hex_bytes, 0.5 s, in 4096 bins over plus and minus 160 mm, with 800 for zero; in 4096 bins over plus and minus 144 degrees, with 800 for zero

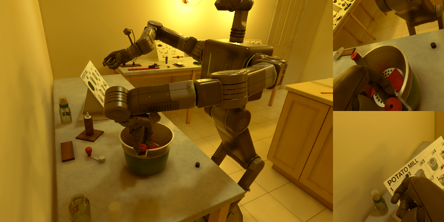R -286 251 995, -57 64 -51, -67 0 75, 27, tips 16 17 106, 16 76 107, 6 44 74, -10 40 66, -22 39 60. L -64 412 583, 1 100 0, -37 0 -93, 38, tips 15 -21 124, 24 -74 125, 6 -74 125, -10 -40 66, -22 -40 59. Base. Camera 584, 2 43 90, 100 -5 0

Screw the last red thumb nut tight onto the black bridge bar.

8047EE7F9800800800B6680080080080080080080080080080080080080080080080E8007FD8007FE62FC237FA7A980080087A801800870800800800800800800800800800800
